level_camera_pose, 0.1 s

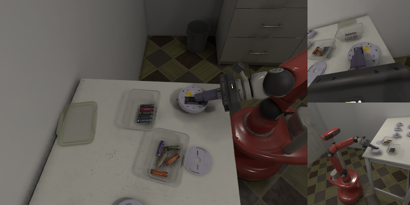R 110 520 356, -92 38 8, 9 0 100, 0. Camera 1519, -6 83 55, 100 7 0
R527630339408538508509500600000

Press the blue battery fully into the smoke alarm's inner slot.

R523626338410542507508500600024
